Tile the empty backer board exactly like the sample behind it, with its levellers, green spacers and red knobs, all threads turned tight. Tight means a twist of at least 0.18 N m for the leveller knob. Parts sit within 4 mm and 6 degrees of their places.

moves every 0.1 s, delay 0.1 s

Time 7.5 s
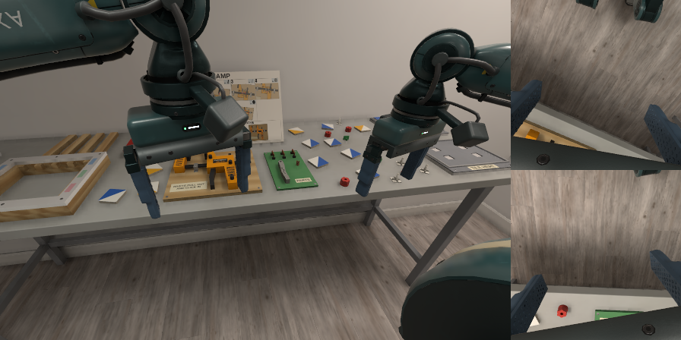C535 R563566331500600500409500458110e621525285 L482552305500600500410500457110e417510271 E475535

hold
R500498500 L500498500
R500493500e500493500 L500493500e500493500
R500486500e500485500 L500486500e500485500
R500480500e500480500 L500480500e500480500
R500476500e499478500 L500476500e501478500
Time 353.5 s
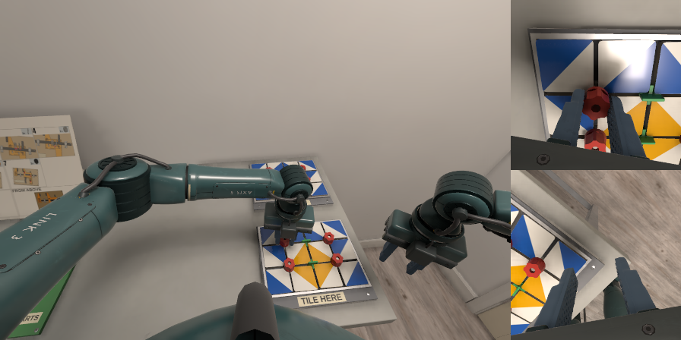C542 R577617302500600500586500448042e633555252 L520634325500600500598500478025e449563307 E500542

L500500500501558500500
L501501500501557499500
L501501500500557499500
L501500500500558499500
L501501500500557499500
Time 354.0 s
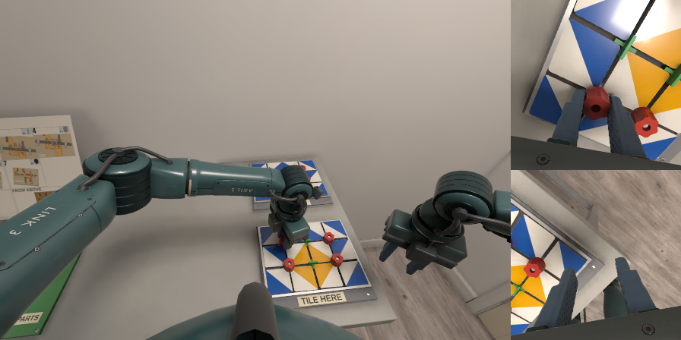C542 R577617302500600500586500448042e633555252 L520634325500600500526500403025e450560308 E500542

L501501500500557499500
L501501500500557499500
L501501500500558499500
L501501499500557500500
L501501499500557500500
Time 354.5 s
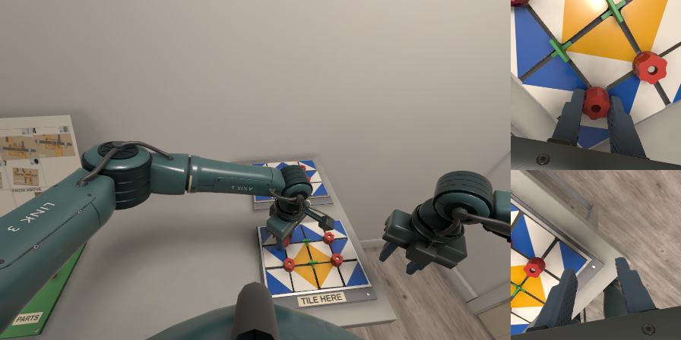C542 R577617302500600500586500448042e633555252 L520634325500600500426500433025e451557308 E500542

L500501500499558499500
L500501500499558499500
L500501500500558500500
L500501499501558500500
L500501499500556500500
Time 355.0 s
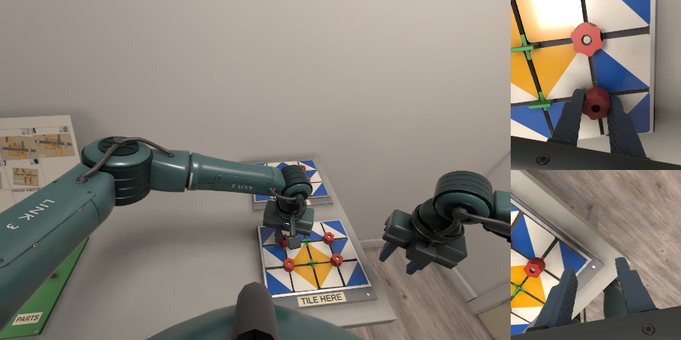C542 R577617302500600500586500448042e633555252 L520634325500600500406500535025e451556309 E500542

L500501500499555500500
L500500500500537500500
L500500500500514500500
hold
hold
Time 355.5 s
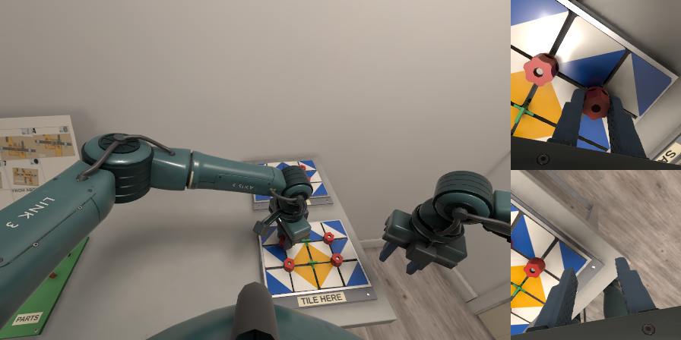C542 R577617302500600500586500448042e633555252 L520634325500600500457500590025e452555309 E500542

L500500500500500500510
hold
hold
hold
L500500500500498500500
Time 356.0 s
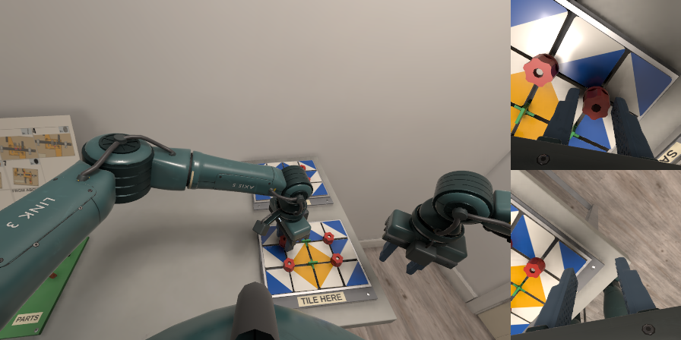C542 R577617302500600500586500448042e633555252 L520634325500600500458500591035e452555309 E500542

L500500500500480500500
L500500500500458500500
L499500500500446500500
L500500500500443500500
L500500500500444500500
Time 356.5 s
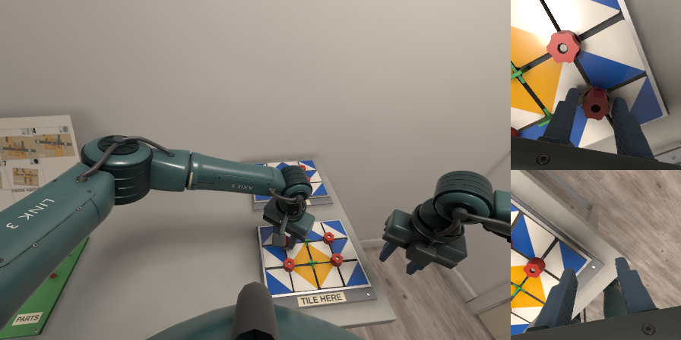C542 R577617302500600500586500448042e633555252 L520634325500600500411500546035e451555309 E500542

L500500500499444500500
L500500500499443500500
L500501500500442501500
L500500500500444501500
L501500500500443500500
